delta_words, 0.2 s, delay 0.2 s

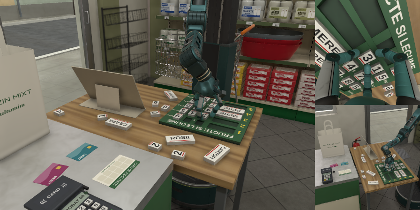R 192 471 933, 0 100 0, -100 0 1, 46, tips 0 -32 152, 27 16 152, -27 15 152. Base. Camera 500, 0 42 91, 100 0 0

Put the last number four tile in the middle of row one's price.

R left 22 up 23 near 2 cw 2 close 1t500500500i501500501m499500501 B500500500
